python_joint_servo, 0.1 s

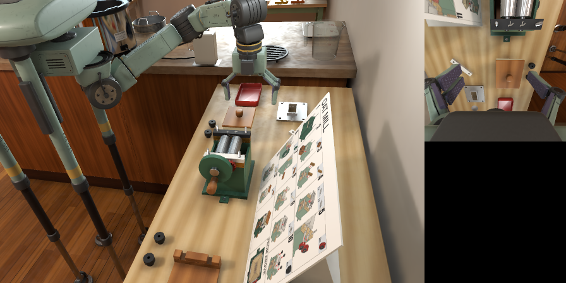R joints -37 112 75 88 -112 -105 39, 723 -103 182, 1 0 -100, -99 12 -1, 120. Torso joints 618. Base. Camera 750 -908 645, -15 79 -60, 99 12 -9
arm.servo_j([-0.642, 1.962, 1.301, 1.544, -1.962, -1.829, 0.686])
arm.gripper.move(0.120)
torso.move(0.618)
base.move(0.000, 0.000, 0.000)

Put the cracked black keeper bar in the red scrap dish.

arm.servo_j([-0.564, 1.962, 1.269, 1.606, -1.990, -1.832, 0.534])
torso.move(0.619)
